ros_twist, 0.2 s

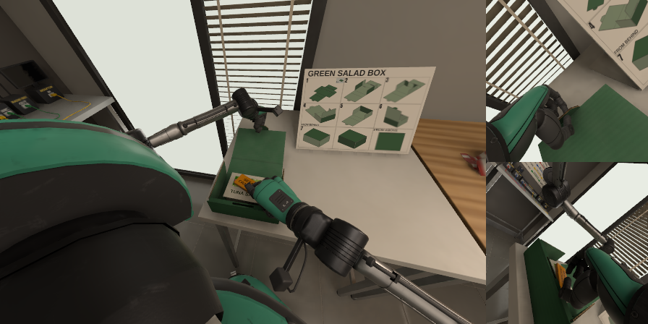R 283 196 947, 23 50 -83, 5 85 53, 1, tips 18 35 102, 19 58 107, 6 43 74, -10 40 66, -22 39 60. L 571 399 927, 13 5 -99, -94 -31 -14, 0, tips 18 -36 106, 19 -52 108, 7 -45 63, -10 -42 56, -22 -42 51. Base. Head 41 42. Camera 100 55 1334, 49 49 -72, 66 -75 -6

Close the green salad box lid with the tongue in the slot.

right_twist: {linear: {x: 0.000, y: 0.000, z: 0.000}, angular: {x: 0.00, y: 0.00, z: 0.00}}
right_gripper: {position: 0.010}
right_thumb: {thumb_x: 0.000, thumb_y: 0.000, thumb_z: 0.000}
right_index: {index_x: 0.000, index_y: 0.000, index_z: 0.000}
right_middle: {middle_x: 0.000, middle_y: 0.000, middle_z: 0.000}
right_ring: {ring_x: 0.000, ring_y: 0.000, ring_z: 0.000}
right_little: {little_x: 0.000, little_y: 0.000, little_z: 0.000}
left_twist: {linear: {x: -0.043, y: -0.029, z: 0.124}, angular: {x: 0.16, y: -0.41, z: 0.05}}
left_gripper: {position: 0.000}
left_thumb: {thumb_x: 0.000, thumb_y: 0.000, thumb_z: 0.000}
left_index: {index_x: 0.000, index_y: 0.000, index_z: 0.000}
left_middle: {middle_x: 0.000, middle_y: 0.000, middle_z: 0.000}
left_ring: {ring_x: 0.000, ring_y: 0.000, ring_z: 0.000}
left_little: {little_x: 0.000, little_y: 0.000, little_z: 0.000}
cmd_vel: {linear: {x: 0.000, y: 0.000}, angular: {z: 0.00}}
head: {pan: 0.00, tilt: 0.00}
